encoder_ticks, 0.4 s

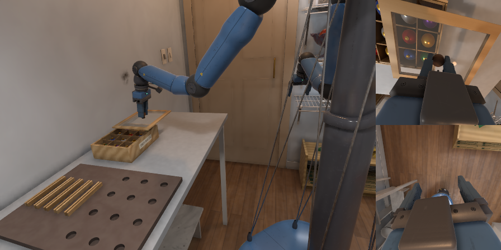R joints 33 -4 117 0 -93 0, 413 -432 80, 29 -19 -94, -54 -84 0, 94. L joints 27 34 74 -2 -100 15, 591 482 125, 10 9 -99, 68 -73 0, 29. Torso joints 781. Base. Camera -489 751 477, 84 -40 -37, -46 -88 -9
2425,2005,3376,2049,991,2044,94,2353,2433,2890,2026,909,2224,29,781,0,0,2048

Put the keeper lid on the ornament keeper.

2426,2005,3375,2050,991,2043,94,2463,2436,2889,2036,906,2122,0,781,0,0,2048
